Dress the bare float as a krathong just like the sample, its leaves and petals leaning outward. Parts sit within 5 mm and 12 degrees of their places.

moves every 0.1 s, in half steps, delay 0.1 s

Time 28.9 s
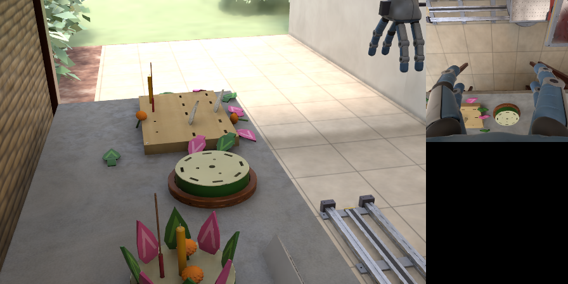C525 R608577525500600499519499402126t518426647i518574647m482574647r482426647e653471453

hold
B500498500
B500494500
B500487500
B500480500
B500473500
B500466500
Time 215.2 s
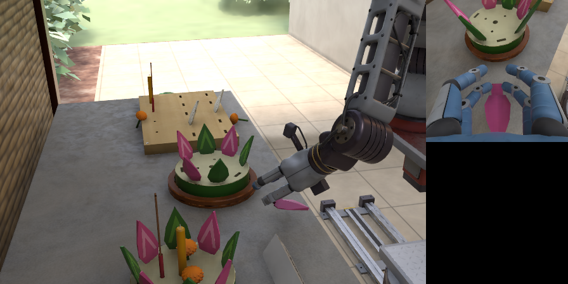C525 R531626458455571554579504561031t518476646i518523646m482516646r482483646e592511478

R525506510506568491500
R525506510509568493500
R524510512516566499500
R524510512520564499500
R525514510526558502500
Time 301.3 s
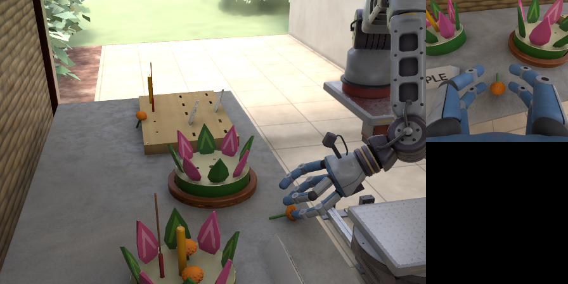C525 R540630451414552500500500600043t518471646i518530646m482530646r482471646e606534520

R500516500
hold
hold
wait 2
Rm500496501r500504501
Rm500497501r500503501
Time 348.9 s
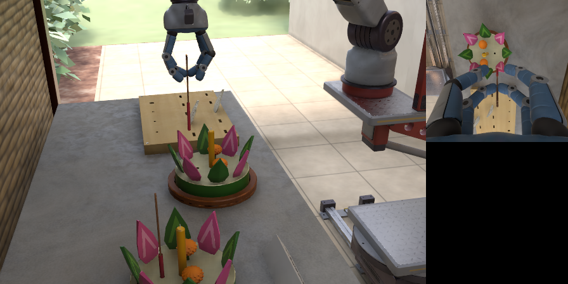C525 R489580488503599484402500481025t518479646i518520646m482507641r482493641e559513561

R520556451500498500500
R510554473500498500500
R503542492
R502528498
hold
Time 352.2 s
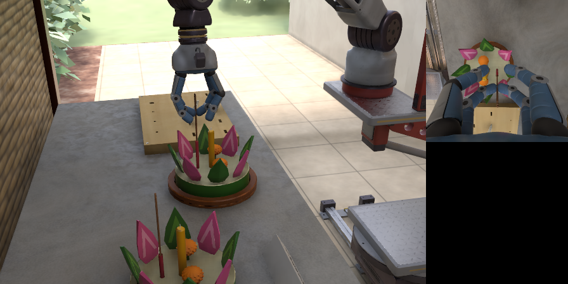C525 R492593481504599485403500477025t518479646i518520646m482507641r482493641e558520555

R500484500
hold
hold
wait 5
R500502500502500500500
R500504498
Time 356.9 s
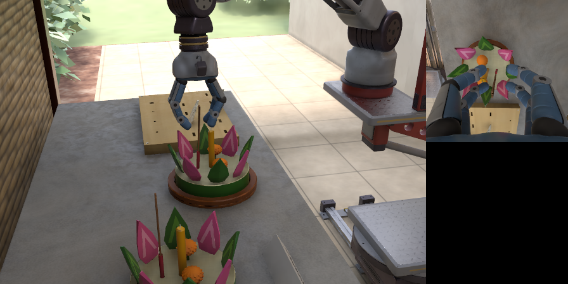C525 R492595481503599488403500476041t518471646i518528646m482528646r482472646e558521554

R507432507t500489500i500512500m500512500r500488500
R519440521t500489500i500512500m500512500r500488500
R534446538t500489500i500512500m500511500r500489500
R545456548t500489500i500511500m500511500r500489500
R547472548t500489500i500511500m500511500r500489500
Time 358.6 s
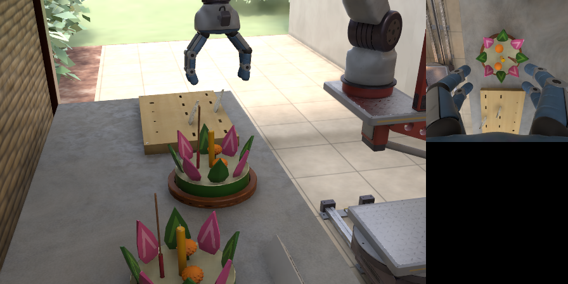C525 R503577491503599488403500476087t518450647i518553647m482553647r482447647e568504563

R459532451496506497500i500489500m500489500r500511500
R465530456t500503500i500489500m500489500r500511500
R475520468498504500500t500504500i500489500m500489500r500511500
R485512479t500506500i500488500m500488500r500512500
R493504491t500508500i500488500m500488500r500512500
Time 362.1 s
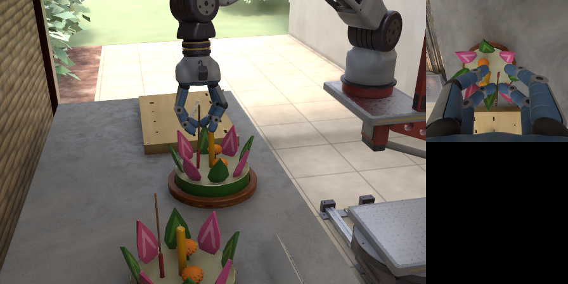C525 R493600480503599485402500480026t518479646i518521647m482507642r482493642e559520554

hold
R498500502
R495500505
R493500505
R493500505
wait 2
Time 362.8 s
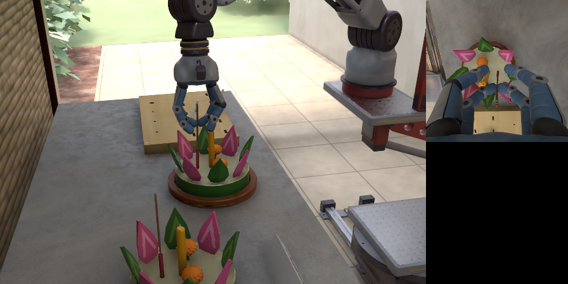C525 R492600481503599485402500480026t518479646i518521647m482507642r482493642e558520554

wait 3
Rm500505500r500495500
Rm500504499r500496499
Rm500504499r500496499
Rm500507501r500493501
Rm500505503r500495503
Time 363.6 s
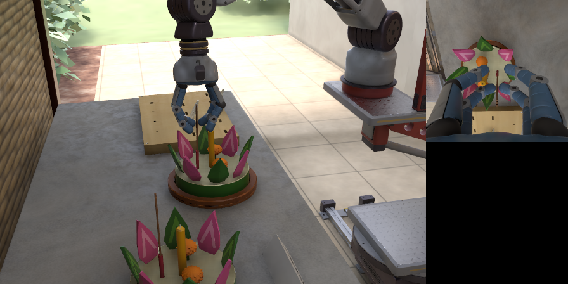C525 R492600481503599485402500480026t518479646i518521647m482511641r482489641e558520554

Rm500501502r500499502
Rm500499502r500501502
Rr500501502
Rm500500502r500500502
Rm500501502r500498502
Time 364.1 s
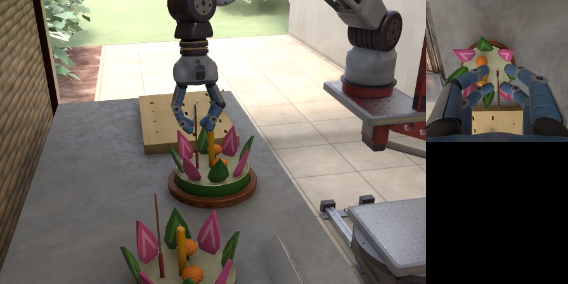C525 R492600481503599485402500480026t518479646i518521647m482514644r482485645e558520554

Rm500502502
hold
hold
R500488500t500498500i500503500m500507500r500493500
R500474500t500494500i500506500m500510500r500489500
R500450500t500491500i500509500m500513500r500487500
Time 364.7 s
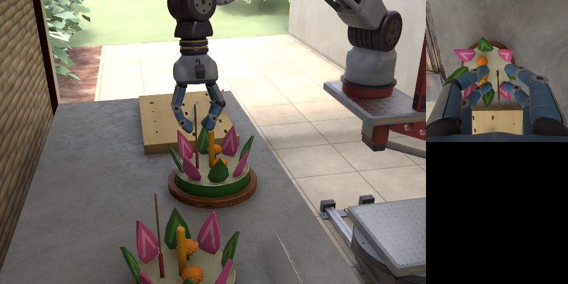C525 R492598481503599485402500480031t518476646i518523647m482521647r482479646e558520554

R502436502t500490500i500510500m500512500r500488500
R505430505t500490500i500511500m500512500r500488500
R512436512t500490500i500512500m500512500r500488500
R528442529t500489500i500512500m500512500r500488500
R541448545t500489500i500512500m500512500r500489500
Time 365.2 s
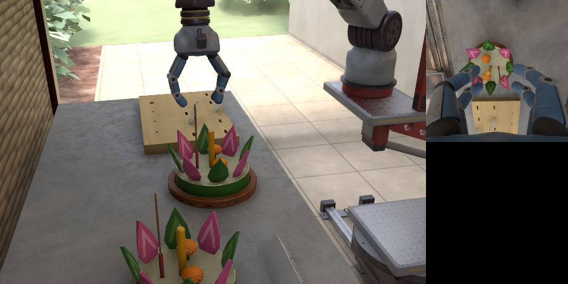C525 R495583484503599485402500480064t518460647i518540647m482540647r482460647e562513558

R547460550t500489500i500511500m500511500r500489500
R541474545t500489500i500511500m500511500r500489500
R531486533t500489500i500511500m500511500r500489500
R521492522t500493500r500492500
R511498510
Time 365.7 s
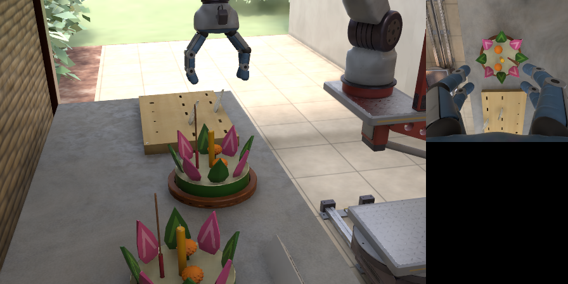C525 R504576493503599485402500480098t518443647i518557647m482557647r482443647e571499566

hold
hold
hold
hold
hold
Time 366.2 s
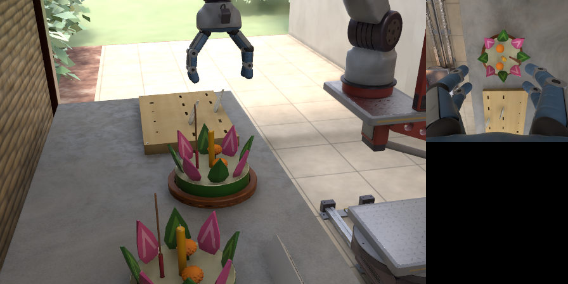C525 R504576494503599485402500480099t518442647i518557647m482558647r482442647e571499567

hold
hold
hold
hold
hold
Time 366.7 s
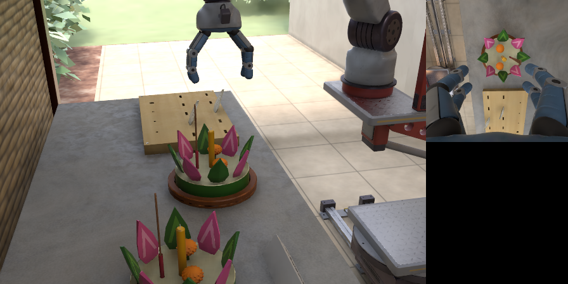C525 R504576494503599485402500480099t518442647i518557647m482558647r482442647e571499567

done
